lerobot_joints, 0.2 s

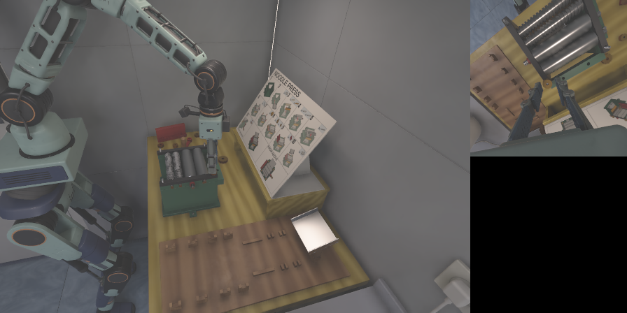R joints 2 34 -25 94 17 55 164, 523 -179 191, 1 0 -100, 30 95 0, 34. Torso joints 387. Base. Camera 403 -780 700, 24 75 -62, 96 -28 4
{"j1.pos": 1.9, "j2.pos": 34.3, "j3.pos": -25.1, "j4.pos": 93.9, "j5.pos": 17.2, "j6.pos": 55.4, "j7.pos": 164.3, "grip.pos": 25, "t1.pos": 387.3, "forward.pos": 0.0, "left.pos": 0.0, "turn_left.pos": 0.0}

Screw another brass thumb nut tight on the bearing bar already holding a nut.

{"j1.pos": 0.9, "j2.pos": 32.4, "j3.pos": -23.2, "j4.pos": 94.1, "j5.pos": 15.0, "j6.pos": 56.4, "j7.pos": 158.1, "grip.pos": 28, "t1.pos": 387.3, "forward.pos": 0.0, "left.pos": -0.1, "turn_left.pos": 0.0}
